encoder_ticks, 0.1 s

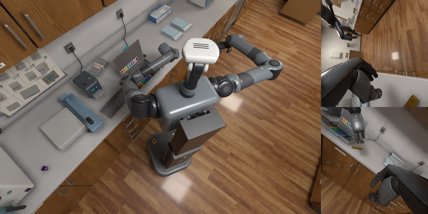R joints -44 95 31 105 117 -45 -35, 459 -500 173, -1 0 -100, 87 50 0, 5, tips 17 31 124, 25 61 125, 6 44 75, -13 41 66. L joints 57 16 -62 89 46 -54 -34, 576 -182 137, 55 -3 -83, 19 98 9, 32, tips 17 -23 123, 26 -71 125, 6 -71 125, -13 -40 67. Torso joints 756. Base. Camera -256 279 1121, 40 -19 -90, -36 -93 4
1549,3134,2400,3240,3376,1534,1646,5,17,31,124,25,61,125,6,44,75,-13,41,66,2701,2228,1338,3065,2573,1430,1658,32,17,-23,123,26,-71,125,6,-71,125,-13,-40,67,756,0,0,2048

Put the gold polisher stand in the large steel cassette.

1549,3133,2400,3240,3376,1535,1646,5,17,31,124,25,62,125,6,44,74,-13,41,66,2675,2234,1408,3052,2685,1360,1650,32,17,-22,124,26,-71,125,6,-71,125,-13,-40,67,757,0,0,2048
